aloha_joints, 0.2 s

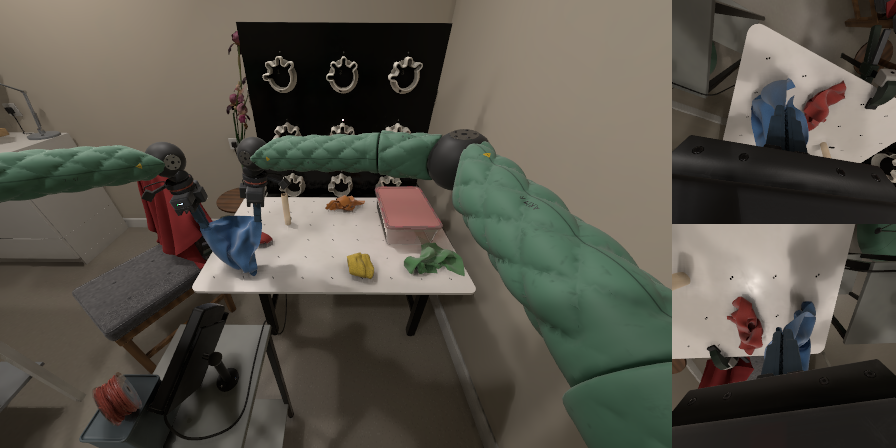R joints 95 2 -98 78 -80 76 151, 776 281 189, -3 13 -99, -97 -23 0, 2. L joints 112 67 -118 106 -79 74 140, 738 436 189, 3 -14 -99, 97 24 0, 2. Torso joints 642. Base. Head 2 36. Camera 151 11 636, 80 3 -60, 4 -100 0
[1.948, 1.162, -2.056, 1.854, -1.385, 1.287, 2.438, 0.02, 1.658, 0.035, -1.704, 1.363, -1.401, 1.332, 2.639, 0.02, 0.642, 0.000, 0.000, 0.000, 0.035, 0.630]

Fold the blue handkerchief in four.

[2.002, 1.136, -2.048, 1.853, -1.347, 1.338, 2.433, 0.03, 1.702, 0.070, -1.682, 1.393, -1.371, 1.373, 2.653, 0.00, 0.643, 0.000, 0.000, 0.000, 0.034, 0.628]
